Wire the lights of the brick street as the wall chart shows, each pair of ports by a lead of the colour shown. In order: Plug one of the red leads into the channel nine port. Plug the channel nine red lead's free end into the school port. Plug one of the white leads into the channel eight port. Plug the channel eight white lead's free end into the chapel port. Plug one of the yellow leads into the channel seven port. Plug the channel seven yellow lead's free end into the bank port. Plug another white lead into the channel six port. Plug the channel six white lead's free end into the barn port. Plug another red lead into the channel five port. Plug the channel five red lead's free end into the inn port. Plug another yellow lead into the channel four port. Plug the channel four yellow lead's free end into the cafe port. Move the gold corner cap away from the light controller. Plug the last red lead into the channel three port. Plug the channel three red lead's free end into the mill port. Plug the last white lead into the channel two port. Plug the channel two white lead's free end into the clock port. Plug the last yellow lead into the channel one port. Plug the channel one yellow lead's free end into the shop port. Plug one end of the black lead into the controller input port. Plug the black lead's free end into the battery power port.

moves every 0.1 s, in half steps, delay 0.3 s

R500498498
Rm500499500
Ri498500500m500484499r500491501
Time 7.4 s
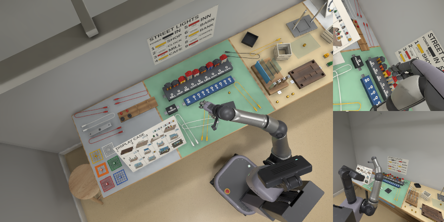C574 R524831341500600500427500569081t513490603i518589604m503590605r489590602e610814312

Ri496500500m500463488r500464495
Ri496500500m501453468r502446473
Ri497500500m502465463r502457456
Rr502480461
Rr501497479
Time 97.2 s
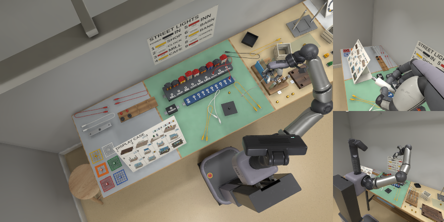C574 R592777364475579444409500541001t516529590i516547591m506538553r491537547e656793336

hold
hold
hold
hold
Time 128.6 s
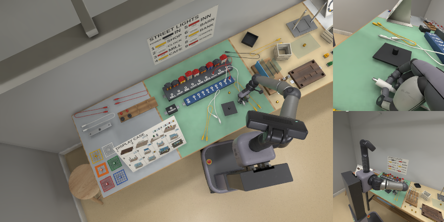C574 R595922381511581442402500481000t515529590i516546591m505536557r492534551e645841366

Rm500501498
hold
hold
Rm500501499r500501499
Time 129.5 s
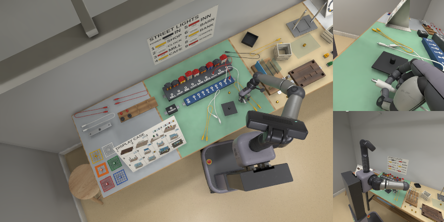C574 R595914380511581442402500481002t514528590i516546592m505538552r492536547e648836366

R480448551543510512500
R475444565555514515500
R473446571561516515500
R470450577563516515500
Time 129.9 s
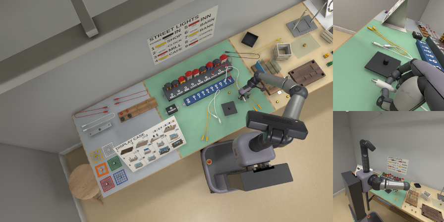C574 R593910385507587452401499484002t514528590i516546592m505538552r492536547e651833365

R470456579565516515500
R468462579565518513500
R468468579568520511500t502511495i502490494e519490487
R468474579568522511500t503513494i503488492
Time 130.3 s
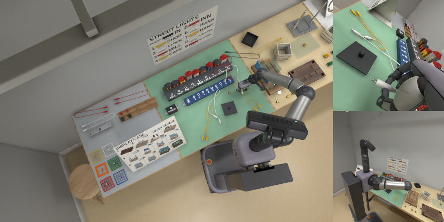C574 R589902398496599484401495491002t514528590i516546592m505538552r492536547e657827362

R468478579568522509500t503515492i503486490
R468482579566522509500t503517490i504484488
R465488574564522507500t503519489i504483487
R465492574564522507500t504520487i505481485e400416551
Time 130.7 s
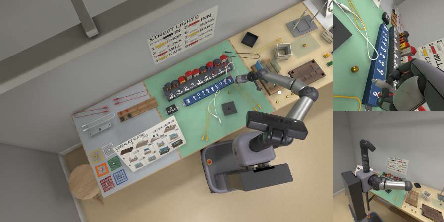C574 R583898413490597522401490500001t514528590i516546592m505538552r492536547e659825360

R468496577564522505500e379422552
R476502585564524501500t503520488
R478510589558524499500
R474520591548522498500
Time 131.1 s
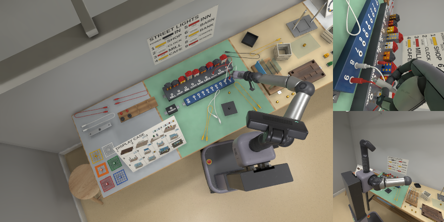C574 R577895426490582556402483507001t515529590i516546591m505538552r492536547e651817365

R472526583534516498500
R473530569522510499500
R478528551
R487524531
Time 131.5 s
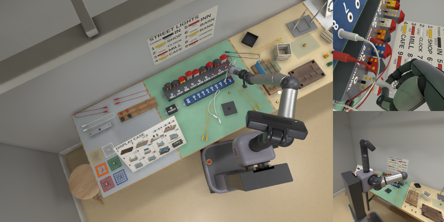C574 R573897442498561579403479513000t515529590i516546591m505538552r492536547e633814372

R491514518
R496508506t503517491i504484489r500501499
Rt502512494i503488492m500500499
Rt502509496i502491495
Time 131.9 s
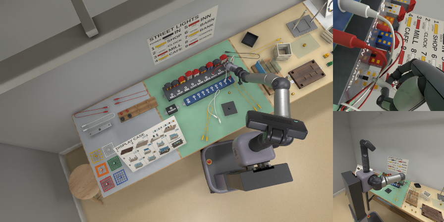C574 R570901450500556583404478515000t515529590i516546591m505538552r492536547e625823374

hold
Rm500500501
hold
R502498498
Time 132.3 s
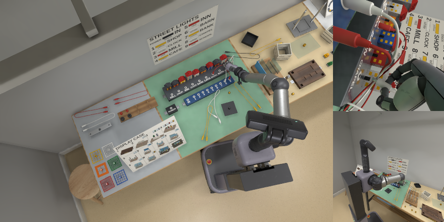C574 R570902451500556583404478515002t515528590i516546592m505538551r492537546e624825374

R506498496
R510496496
R514496495
R514498495
R512498495
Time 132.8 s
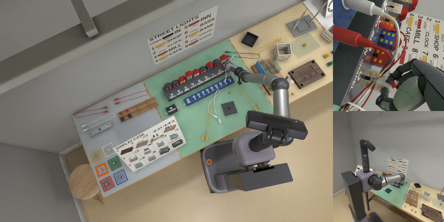C574 R570902451500556583404478515002t515528590i516546592m505538552r492537546e624825374

hold
hold
R500498498
hold
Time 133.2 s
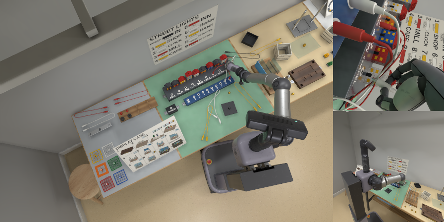C574 R572902450500556583404478515002t515528590i516546592m505538552r492537546e626824374

hold
R498494498
R496488498
R494478500
R490468502
R486466501
